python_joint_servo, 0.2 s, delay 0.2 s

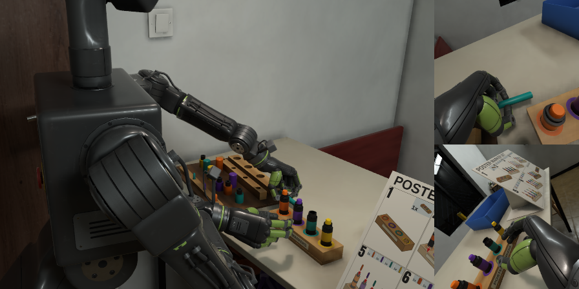R joints 30 -7 -85 85 132 109 -10, 441 87 845, 92 26 -28, 27 -96 -1, 32, tips 15 23 124, 23 70 126, 6 71 126, -10 40 66, -21 39 60. L joints 74 56 -102 90 52 -28 74, 564 259 791, 5 -37 -93, -99 -14 0, 4, tips 17 -31 106, 19 -55 108, 6 -45 64, -10 -43 58, -21 -42 52. Torso joints 391. Base. Camera -63 -747 1405, 35 87 -36, 93 -37 2
right.servo_j([0.532, -0.127, -1.479, 1.485, 2.305, 1.909, -0.174])
right.gripper.move(0.032)
right.move_thumb(0.015, 0.023, 0.124)
right.move_index(0.023, 0.070, 0.126)
right.move_middle(0.006, 0.071, 0.126)
right.move_ring(-0.010, 0.040, 0.066)
right.move_little(-0.021, 0.039, 0.060)
left.servo_j([1.298, 0.981, -1.781, 1.579, 0.899, -0.481, 1.288])
left.gripper.move(0.004)
left.move_thumb(0.017, -0.031, 0.106)
left.move_index(0.019, -0.055, 0.108)
left.move_middle(0.006, -0.045, 0.064)
left.move_ring(-0.010, -0.043, 0.058)
left.move_little(-0.021, -0.042, 0.052)
torso.move(0.391)
base.move(0.000, 0.000, 0.000)

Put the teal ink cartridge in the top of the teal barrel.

left.servo_j([1.302, 0.990, -1.768, 1.591, 0.915, -0.495, 1.272])
left.gripper.move(0.001)
left.move_thumb(0.017, -0.032, 0.105)
left.move_index(0.019, -0.051, 0.105)
